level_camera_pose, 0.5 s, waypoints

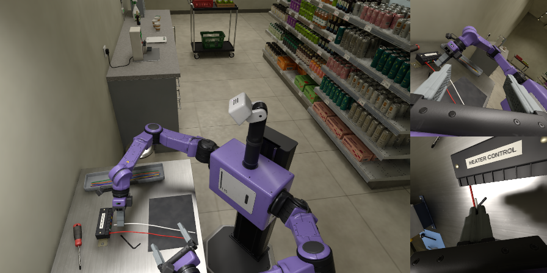R -338 973 610, -4 87 -49, -13 48 87, 3. L -104 773 431, -49 7 87, 79 -40 48, 94. Base. Camera 1044, 1 63 77, 100 -2 0
R416743403496587451487548587003 L474693358451507587579460548094 B500500500

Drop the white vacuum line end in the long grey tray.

R403728424496591459481540590000
